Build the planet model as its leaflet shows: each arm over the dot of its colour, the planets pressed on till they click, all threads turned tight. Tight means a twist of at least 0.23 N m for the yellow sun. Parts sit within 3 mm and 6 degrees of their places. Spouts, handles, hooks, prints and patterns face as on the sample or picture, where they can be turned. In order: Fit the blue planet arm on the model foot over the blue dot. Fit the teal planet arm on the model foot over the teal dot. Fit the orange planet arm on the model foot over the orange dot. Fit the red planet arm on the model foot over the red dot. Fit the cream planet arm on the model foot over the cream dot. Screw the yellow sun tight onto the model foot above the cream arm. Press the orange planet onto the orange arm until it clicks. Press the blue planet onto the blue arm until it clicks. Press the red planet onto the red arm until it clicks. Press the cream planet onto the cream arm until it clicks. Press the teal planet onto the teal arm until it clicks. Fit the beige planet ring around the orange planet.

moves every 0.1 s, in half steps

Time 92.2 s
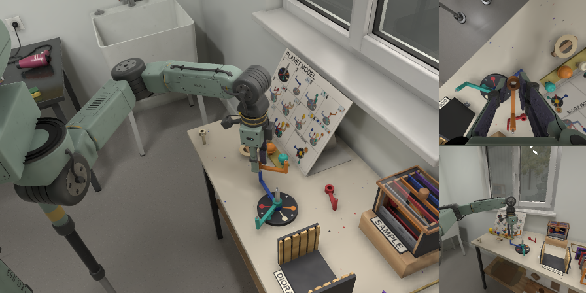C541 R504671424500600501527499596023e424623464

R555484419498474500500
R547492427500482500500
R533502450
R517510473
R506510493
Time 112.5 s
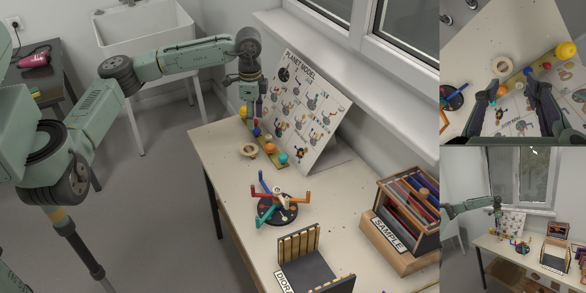C541 R501671476500600499520501598053e413621466

R479502610502452500500e498496500
R479502612502452500500e502496499
R480504608502454499500e509496498
R481508596502466499500e516500500
R485514579502480500500e519504497
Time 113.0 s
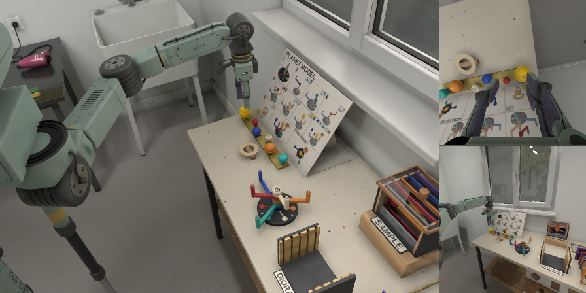C541 R496672504500600499482501598053e414621466

R492518548502492500500
R497524520
R501514504
hold
hold
hold
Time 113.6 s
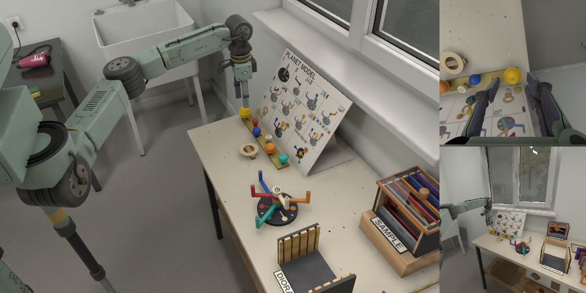C541 R495675508500600500480500598053e416623466

hold
hold
R502512499
R502528499e498508501
R502544499e498518501
R500550498500500498500e495524503
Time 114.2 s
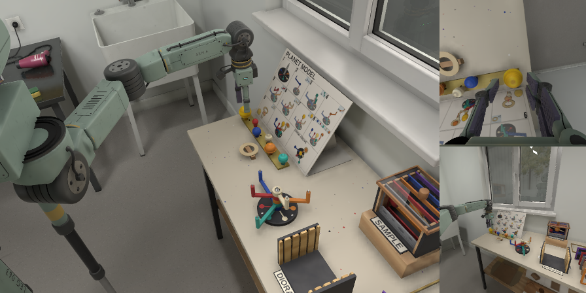C541 R495682508500600500481500598053e416624466

R500546500e495520503
R500526500500500500480e500510500
R500510502
R500506500
hold
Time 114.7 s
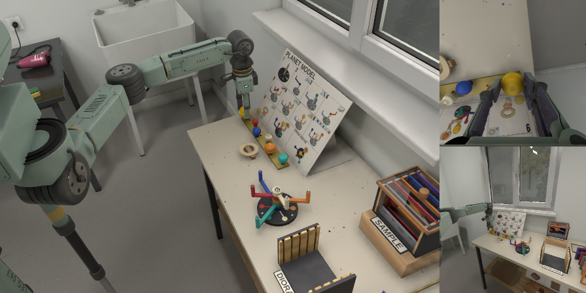C541 R496687508500600500481500598042e416628466

hold
hold
hold
R500486500
R501472494500498500500
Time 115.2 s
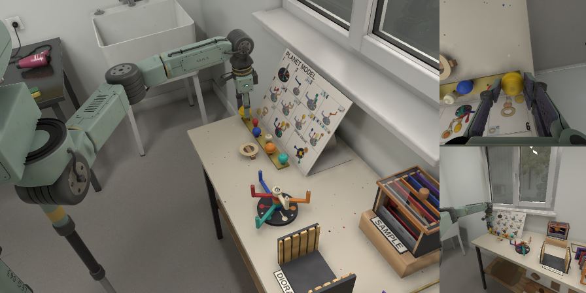C541 R496686508500600500480500598042e416627466

R505462472500492500500
R511464447500484500500
R516466419500466500500e483486504
R520468400498448500500e485484501
R522472392498436500500e494482501
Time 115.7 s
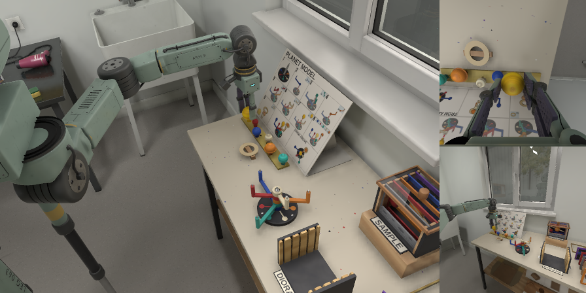C541 R499677489501600501452500588042e412623467

R522480394498434501500
R522476392498432500500
R521478388498432500500e515490498
R522478392498434500500e517484496
R524478393498434500500e526482494
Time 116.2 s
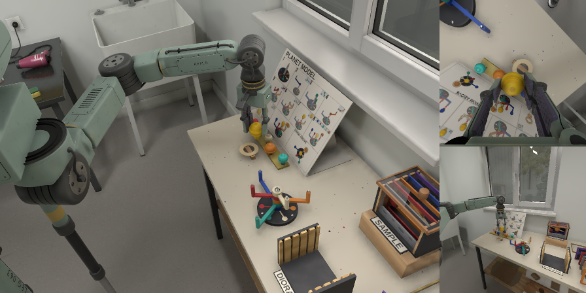C541 R505671461501600501410500544042e414620466

R523478390498432500500e535484492
R522480394498432500500e537484491
R522480394498432500500e542480488
R522480394498434500500e547478485
R523480390498432500500e554478480
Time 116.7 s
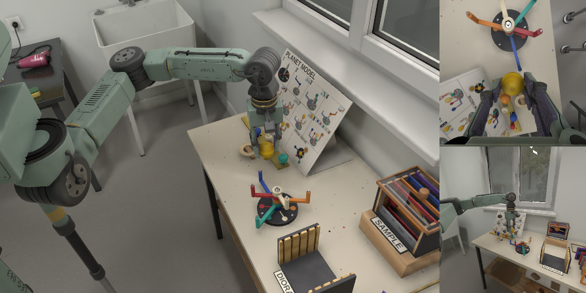C541 R510665432500600501401500485042e424615463

R522482392500434500500e557478477
R522486394500442500500e558480475
R521492406498456500500e554484474
R515504432498474500500e537496482
R507514465e521504491
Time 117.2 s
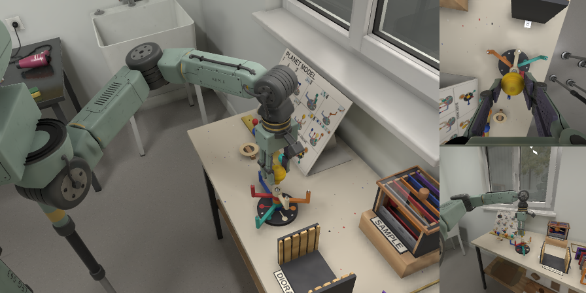C541 R515664409500600501415500448042e438610457

R501512486e507504498
hold
hold
hold
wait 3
R500500502500490500500
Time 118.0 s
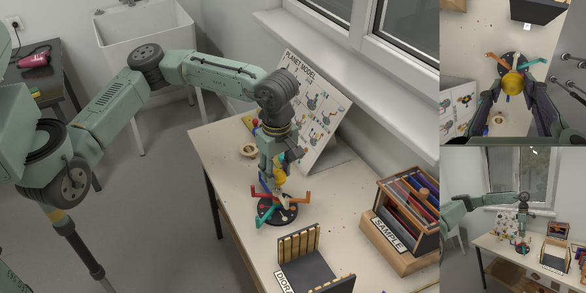C541 R515665408500600500415500448042e439611456

R500502502500480500500
R500502502498476500500
R500504500498478500500
R500504500500486500500
R500506500
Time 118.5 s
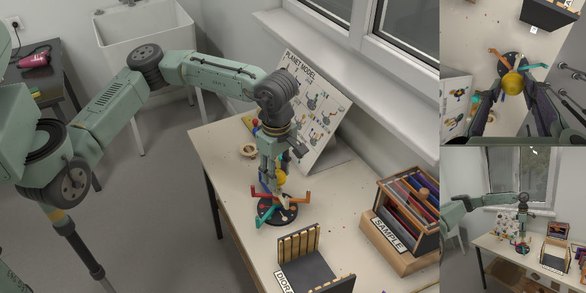C541 R515666408500600500425500434042e438611457

R500508500
R500508500
R500508500
R500508500
hold
